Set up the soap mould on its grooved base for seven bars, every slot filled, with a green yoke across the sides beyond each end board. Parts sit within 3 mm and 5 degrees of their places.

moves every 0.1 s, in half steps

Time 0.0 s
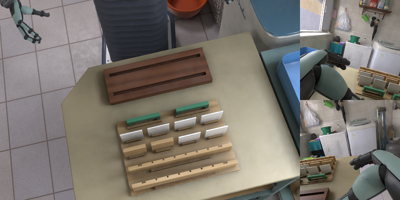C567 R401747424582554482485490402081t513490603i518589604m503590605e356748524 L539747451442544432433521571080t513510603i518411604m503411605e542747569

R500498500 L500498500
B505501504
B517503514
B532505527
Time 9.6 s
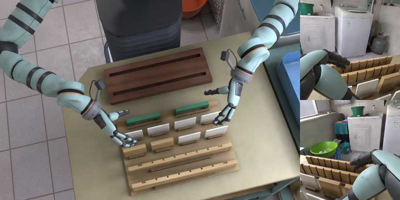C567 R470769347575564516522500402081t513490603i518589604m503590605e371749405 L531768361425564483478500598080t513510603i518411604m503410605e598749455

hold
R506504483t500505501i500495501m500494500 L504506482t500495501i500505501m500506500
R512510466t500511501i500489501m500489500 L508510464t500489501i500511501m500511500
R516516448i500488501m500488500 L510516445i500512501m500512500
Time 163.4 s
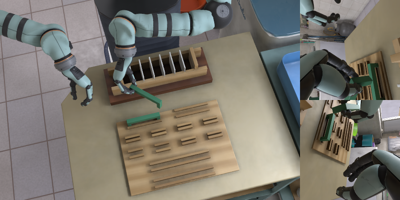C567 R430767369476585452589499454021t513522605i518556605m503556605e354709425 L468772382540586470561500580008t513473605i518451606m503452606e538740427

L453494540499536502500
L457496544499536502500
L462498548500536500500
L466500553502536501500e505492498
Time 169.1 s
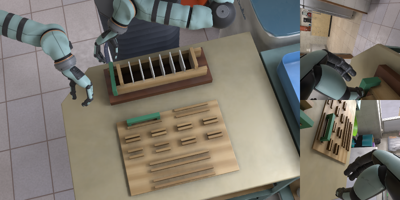C567 R430767370476585453589499454026t513520605i518559605m503559605e354709425 L450778413510587451599497516023t513479605i517443606m503443605e541742428

L553450496500490500500
L584474491498484499500
L601486488498480499500
R503496504 L603490487498478499500
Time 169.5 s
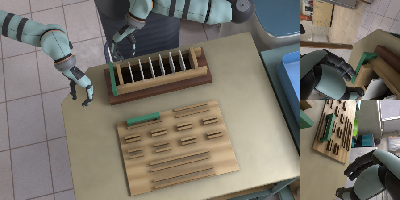C567 R430767369476585452589499454026t513520605i518559605m503559605e354709425 L468773411516586452596497527023t513479605i517443606m503443605e554738429

L603492488498478499500
R503498504500502500500 L601492488498478499500
R519500502502508501500 L603492488500478500500
R541504502502516501500 L603492488498480499500
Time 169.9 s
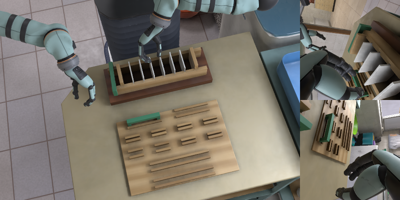C567 R433767370474585454587500450026t513520605i518559605m503559605e355711423 L490771408523586455591498542023t513479605i517443606m503443605e573735438

R562506500500526500500 L603492487498480499500
R577508501500532500500 L603492487498478499500
R585508502500534500500e598560429 L603492488498478499500
R587508503498534499500e610554435 L600492489498480499500
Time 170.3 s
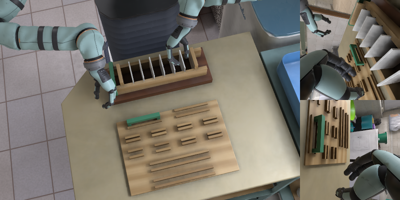C567 R449770369465586462573500431026t513520605i518559605m503559605e371723409 L513770405530586458583499556023t513479605i517443606m503443605e589729452

R588508501498536499500e619550445 L598490489498480499500
R588510501500536500500e624546457 L599490487498480499500
R587510503501536498500e625538470 L601490488498480499500
R585512502501536498500 L598490489498480499500
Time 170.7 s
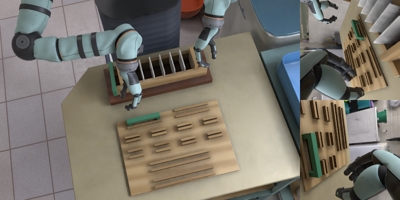C567 R468773370456586474551500414026t513520605i518559605m503559605e397733400 L535768402536585462574500568023t513479605i517443606m503443605e600720467

R586510501500534500500 L591490490500480500500
R583512501498534499500 L582492490500482500500
R576520498499532497500 L570492491498484499500
R566532496501528498500 L559492492498488499500
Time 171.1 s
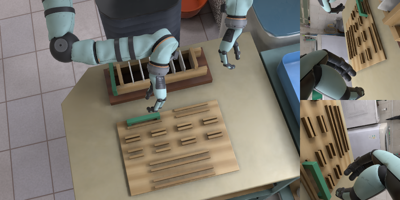C567 R486777369451586486528500404026t513520605i518559605m503559605e423738400 L553767399540585466564500577023t513479605i517443606m503443605e604712478

R541542493499518497500 L545492494498490499500
R516546490 L535494496498492499500
R502540490 L516494499
R498530495
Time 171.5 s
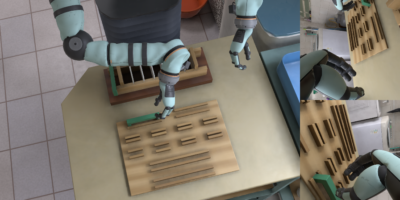C567 R491787367451586489522500402026t513520605i518559605m503559605e432741403 L559767399542585467561501579023t513479605i517443606m503443605e605709482

R497516496500500500500
hold
L499498502
hold
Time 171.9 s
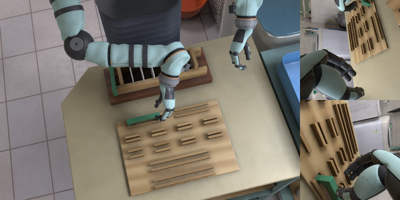C567 R491788367451586489522500402026t513520605i518559605m503559605e433741403 L560767399542585467561501579023t513479605i517443606m503443605e605709482

hold
hold
R495496502 L495496502
R493496501 L493496501
L494496499
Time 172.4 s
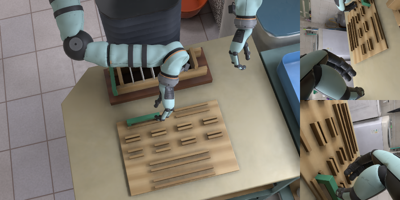C567 R490788367451586489522500403026t513520605i518559605m503559605e432741403 L559767399542585467561501579023t513479605i517443606m503443605e605709482

hold
hold
R496508503
R498522504
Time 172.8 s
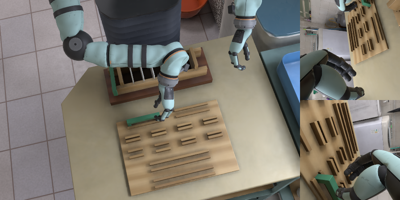C567 R490789367451586489522500402026t513520605i518559605m503559605e432742403 L559767398542585467561501579023t513479605i517443606m503443605e605709481

R499528502
R499528502e505502503
R496524503
R497518501
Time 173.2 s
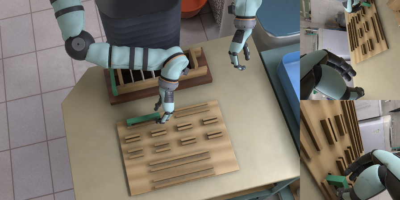C567 R490796367451586489522500402026t513520605i518559605m503559605e433743404 L559767398542585467561501579023t513479605i517443606m503443605e605709481

hold
R498500504
hold
hold
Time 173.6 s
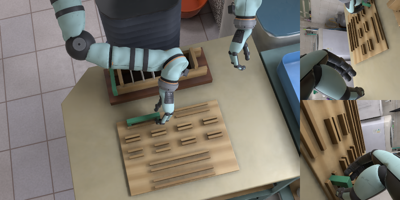C567 R490797367451586489522500402026t513520605i518559605m503559605e433743404 L559767398542585467561501579023t513479605i517443606m503443605e605709481

R497496501t501507500i500495500m500494500
Rt501510500i500492501m500491501
Ri500492500m500491500
Ri500492500m500493500
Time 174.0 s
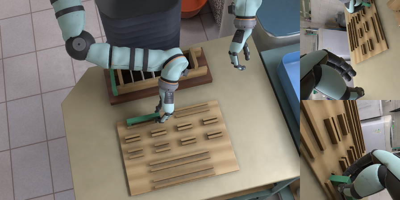C567 R490797367451586489522500403012t513527605i518552606m503551606e433743404 L559767398542585467561501579023t513479605i517443606m503443605e605709481

Rt500504500m500494499
Rt500507499i499493499m501492498
Rt500511497i499492497m501491496
Rt501515495m501490495
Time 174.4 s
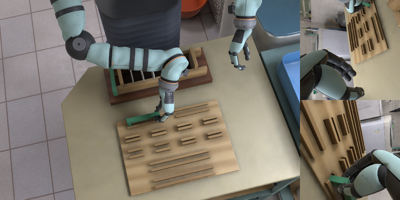C567 R490797367451586489522500403009t513526606i518549606m504548606e433743404 L559767398542585467561501579023t513479605i517443606m503443605e605709481

Rt500516495
Rt500518494m500491495
hold
hold
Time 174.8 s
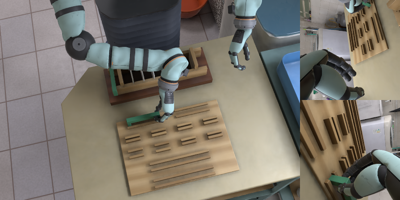C567 R490797367451586489522500403009t513527605i518549606m503548605e433743404 L559767398542585467561501579023t513479605i517443606m503443605e605709481

R497478501
R497456501
R498436504500492500500
R498422508500484500500
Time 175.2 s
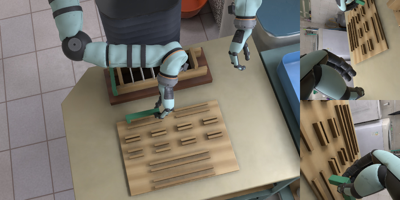C567 R490787367452587487527500404009t513527605i518549606m503548605e431741403 L559767398542585467561501579023t513479605i517443606m503443605e605709481

R506420516500476500500e481466480
R518428524500470500500
R533450533500466500500
R544474543500466500500
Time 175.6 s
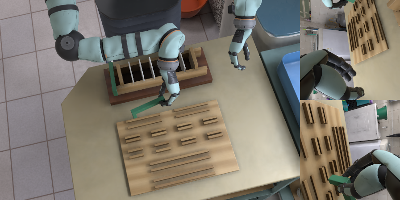C567 R496775373457587476548500412009t513527605i518549606m503548605e428735399 L559766398542585467561501579023t513479605i517443606m503443605e605709481

R547486546500464500500
R549490547500464500500
R549492547500464500500
R549492547500464500500
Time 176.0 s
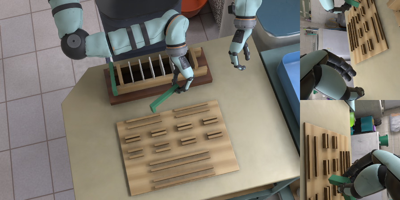C567 R508773382465586464571500429009t513527605i518549606m503548605e432734400 L559767398542585467561501579023t513479605i517443606m503443605e605709481

R548492544500464500500
R547492546501464498500
R544492547501464498500e520486500
R541492550500464500500
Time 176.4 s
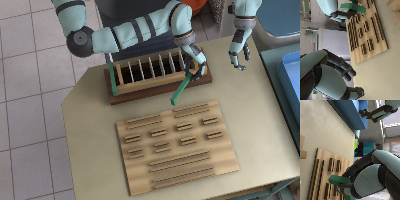C567 R519772392475586456587500451009t513527605i518549606m503548605e437732400 L559767398542585467561501579023t513479605i517443606m503443605e605710481

R533494553500464500500
R525494556501464498500
R518498559501464498500
R513498561500464500500
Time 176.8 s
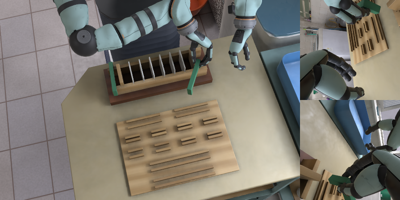C567 R525772404489586451597500477009t513527605i518549606m503548605e439731401 L559767398542585467561501579023t513479605i517443606m503443605e605710481

R508500563502464501500
R503500563502464501500
R501500564500464500500
R502502563501464498500
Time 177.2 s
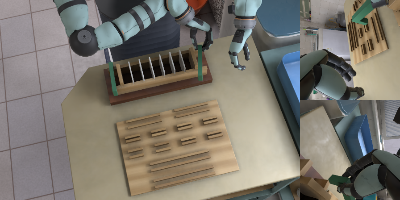C567 R527772418502586449600500504009t513527605i518549606m503548605e439732401 L559767398542585467561501579023t513479605i517443606m503443605e605710481

R497508558501468498500
R492516549500474500500e496504500
R488520534502482501500
R486520520502492501500
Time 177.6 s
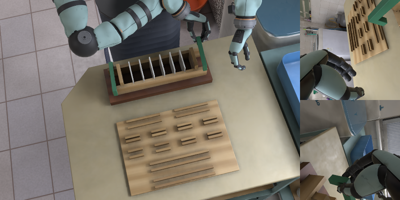C567 R526776427511587451598500521009t513527605i518549606m503548605e438733401 L559767398542585467561501579023t513479605i517443606m503443605e605709481

R489512508
R495502502500498500500
hold
hold
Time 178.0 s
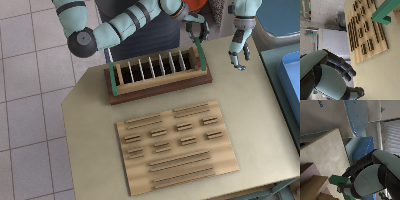C567 R525778428511586451597500523009t513527605i518549606m503548605e437734401 L559767398542585467561501579023t513479605i517443606m503443605e605710481

R498496499503496508500
R497498496504492515500
R497502496504492515500
R499504497504492511500
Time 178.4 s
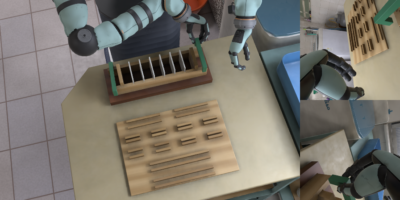C567 R525778427506589454596508528009t514527605i518549606m503548605e439730400 L559767398542585467561501579023t513479605i517443606m503443605e605710481

R498504499502496505500
R497504501
R497502501502500501500
R497500501
